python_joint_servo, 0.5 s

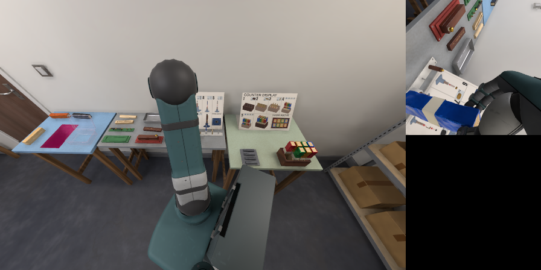R joints 52 17 141 -35 -68, 343 -398 240, -10 -78 -62, 100 -7 -7, 25, tips 14 26 124, 24 66 125, 6 67 125. Torso joints 708. Base. Head -64 50. Camera -24 104 855, 28 -58 -77, -90 -44 0
arm.servo_j([0.902, 0.301, 2.454, -0.616, -1.183])
arm.gripper.move(0.025)
arm.move_thumb(0.014, 0.026, 0.124)
arm.move_index(0.024, 0.066, 0.125)
arm.move_middle(0.006, 0.067, 0.125)
torso.move(0.708)
base.move(0.000, 0.000, 0.000)
head.move(-1.117, 0.874)

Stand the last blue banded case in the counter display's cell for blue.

arm.servo_j([0.901, 0.300, 2.453, -0.615, -1.182])
arm.gripper.move(0.011)
arm.move_thumb(0.015, 0.041, 0.120)
arm.move_index(0.023, 0.059, 0.123)
arm.move_middle(0.006, 0.059, 0.122)
base.move(-0.123, -0.006, 0.108)
